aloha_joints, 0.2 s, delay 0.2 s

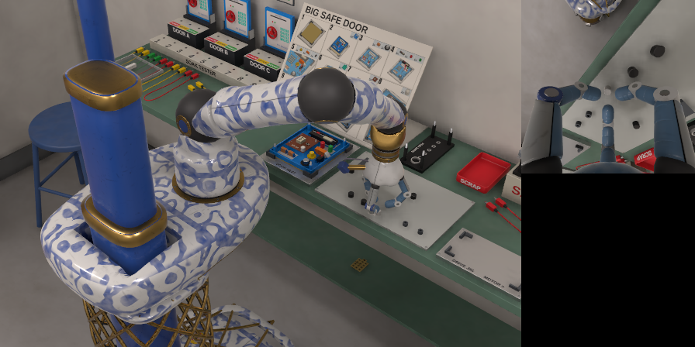R joints -87 -59 -117 120 -72 53 4, 346 -268 22, 0 0 -100, 98 18 0, 23, tips 0 -20 133, 17 10 133, -17 10 132. Torso joints 525. Base. Camera -719 -900 1061, 57 54 -61, 68 -73 -2
[-1.524, -1.032, -2.043, 2.098, -1.257, 0.931, 0.062, 0.16, 0.000, -0.020, 0.133, 0.017, 0.010, 0.133, -0.017, 0.010, 0.132, 0.525, 0.000, 0.000, 0.000]

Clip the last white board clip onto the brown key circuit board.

[-1.535, -1.037, -2.054, 2.093, -1.268, 0.931, 0.069, 0.13, 0.000, -0.015, 0.133, 0.014, 0.008, 0.133, -0.014, 0.008, 0.132, 0.525, 0.000, 0.000, 0.000]
